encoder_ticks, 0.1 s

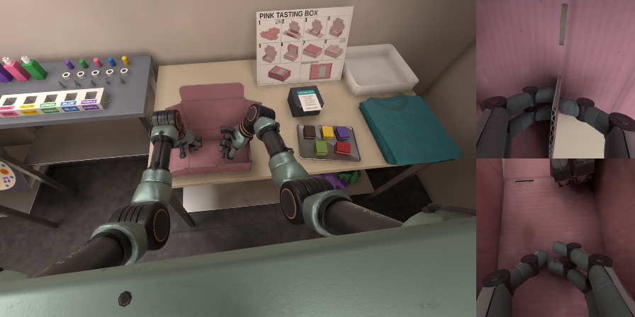R joints 29 -11 53 23 -77 4, 564 -11 21, 4 54 -84, 100 -6 1, 2, tips 0 -18 146, 12 4 147, -12 -3 141. L joints 27 -10 61 -4 -74 -87, 602 120 15, 22 -12 -97, 4 99 -11, 0, tips 0 10 129, 12 -5 131, -12 -5 131. Torso joints 803. Base. Camera 116 -8 747, 49 -6 -87, -13 -99 0
2375,1924,2648,2312,1169,2091,2,0,-18,146,12,4,147,-12,-3,141,2351,1930,2738,2008,1202,1055,0,0,10,129,12,-5,131,-12,-5,131,803,0,0,2048

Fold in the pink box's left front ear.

2379,1930,2605,2316,1195,2077,0,0,-12,146,12,5,147,-12,4,147,2352,1932,2756,2015,1181,1051,0,0,10,128,12,-5,130,-12,-5,131,802,0,0,2048
